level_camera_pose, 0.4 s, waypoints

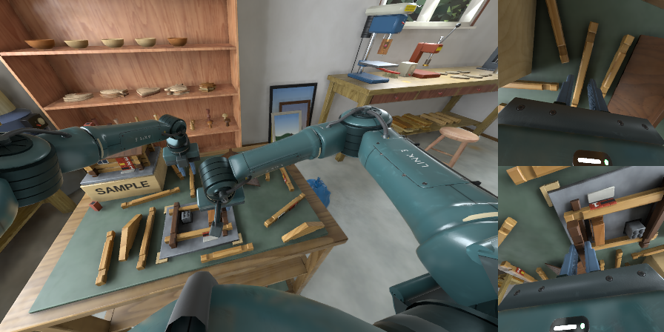R -77 415 301, -8 94 34, -97 0 -23, 14. L -234 431 478, -5 99 16, 96 0 29, 27. Base. Camera 501, 0 64 76, 100 0 0
R481604325492594534403500477014 L442608370495599516596500529027 B500500500

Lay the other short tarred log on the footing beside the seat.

R480608323492594534403500477009 L442611371495598517596500529027
